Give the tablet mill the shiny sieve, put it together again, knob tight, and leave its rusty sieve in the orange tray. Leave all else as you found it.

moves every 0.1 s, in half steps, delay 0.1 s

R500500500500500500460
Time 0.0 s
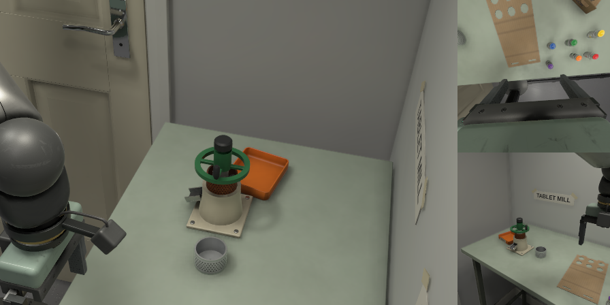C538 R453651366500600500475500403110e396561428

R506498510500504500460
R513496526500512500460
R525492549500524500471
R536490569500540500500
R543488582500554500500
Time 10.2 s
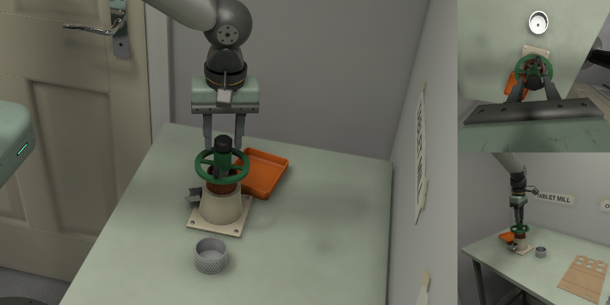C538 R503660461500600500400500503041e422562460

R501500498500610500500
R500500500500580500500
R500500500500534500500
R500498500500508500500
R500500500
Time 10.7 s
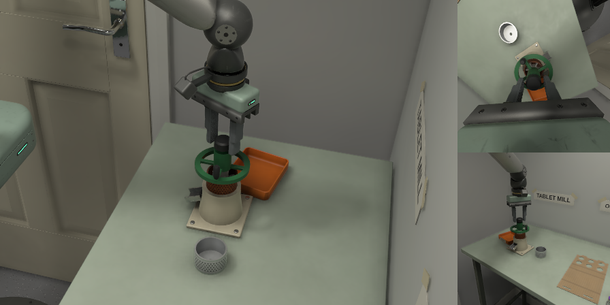C538 R503660460500600500425500566041e422562466

R500500500500498500460
hold
hold
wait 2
R500500500500472500500
R500500500500426500500
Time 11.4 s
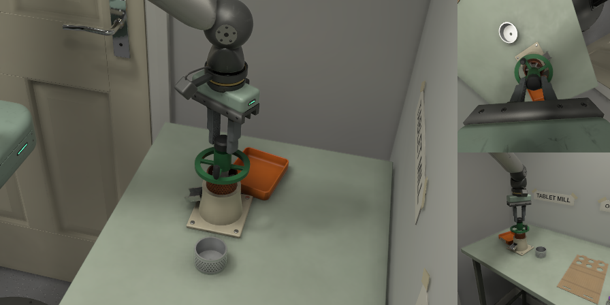C538 R503660460500600500424500565031e422562466

R500500500500398500500e496502470
R500500500500392500500
R500500500500390500500
R500500500500390500500
R500500500500390500500
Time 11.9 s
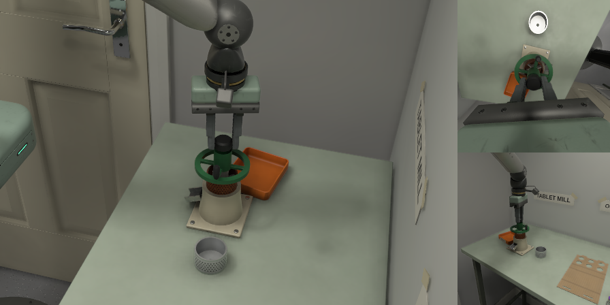C538 R503660460500600500401500483031e422562460

R500500500500390500500
R500500500500390500500e498506467
R500500500500390500500
R500500500500390500500
R500500500500390500500
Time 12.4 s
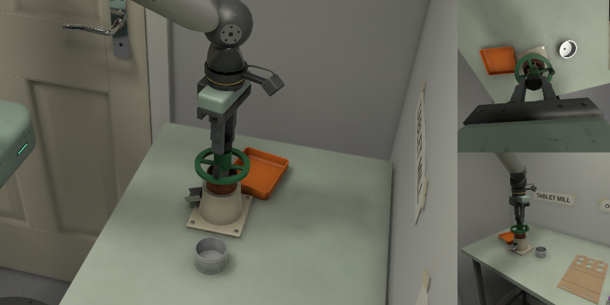C538 R503660460500600500465500406031e421564452

R500500500500390500500
R500500500500390500500
R500500500500390500500e500516463
R500500500500392500500
R500500500500392500500
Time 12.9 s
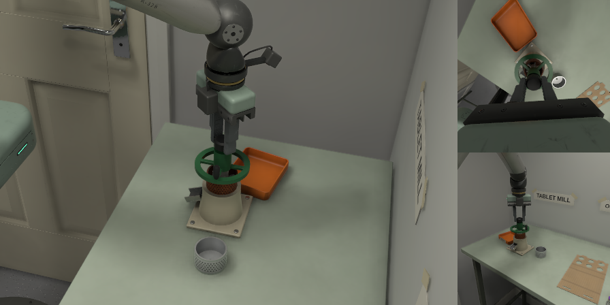C538 R503660460500600500564500423031e421567444

R500500500500390500500
R500500500500390500500
R500500500500390500500e504524461
R500500500500390500500
R500500500500390500500
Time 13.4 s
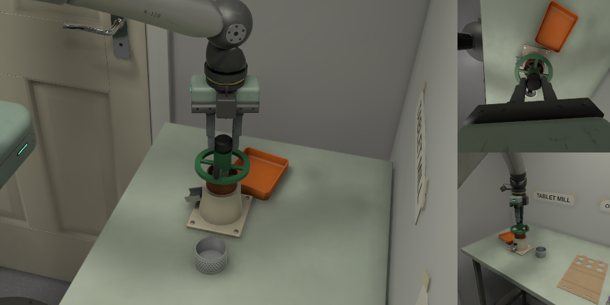C538 R503660460500600500599500516031e422572434

R500500500500390500500
R500500500500390500500
R500500500500420500500e505526471
R500500500500464500500
hold
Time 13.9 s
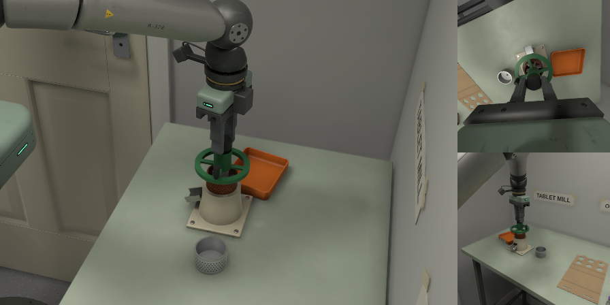C538 R503659460500600500543500590031e423579425

hold
R500500500500500500510
R500500500500500500509
hold
hold
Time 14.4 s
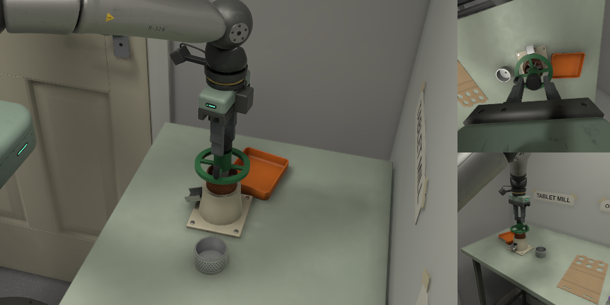C538 R504659460500600500540500592040e423579425

R500500500500512500500
R500500500500552500500
R500500500500590500500
R499498502500606500500
R500500500500610500500
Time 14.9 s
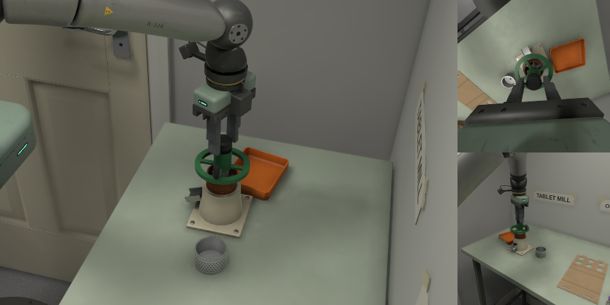C538 R504660460500600500570500571040e422576428

R500500500500610500500e497478533
R500500500500610500500
R498500499500610500500
R500500500500610500500
R500500500500610500500
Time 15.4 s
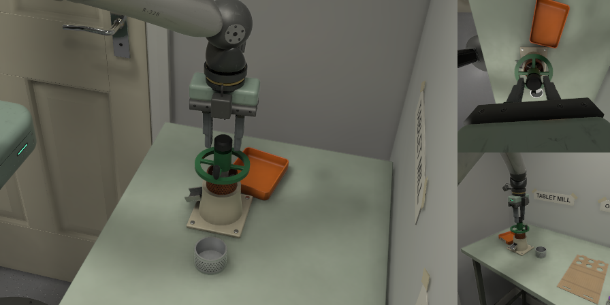C538 R503660460500600500597500475040e421569438

R502500501500608500500e500488528
R500498500500608500500
R500500500500610500500
R499500502500610500500
R500500500500610500500
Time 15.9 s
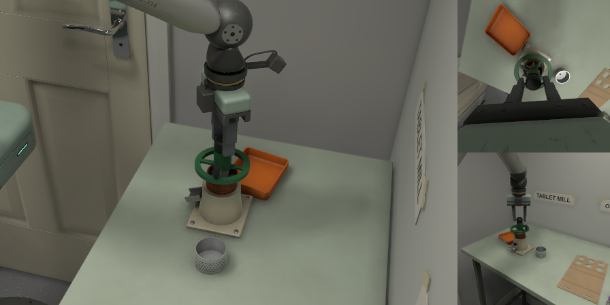C538 R503659460500600500527500404040e421565447

R501500498500610500500
R500500500500610500500
R500500500500608500500e500494521
R500500500500608500500
R500500500500610500500
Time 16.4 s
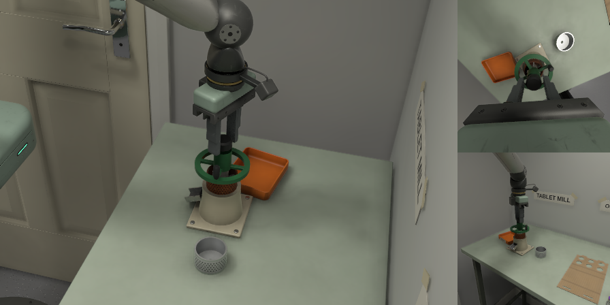C538 R503660460500600500430500428040e421563455

R500500500500610500500
R500500500500610500500
R500500500500610500500
R500500500500608500500
R500500500500598500500
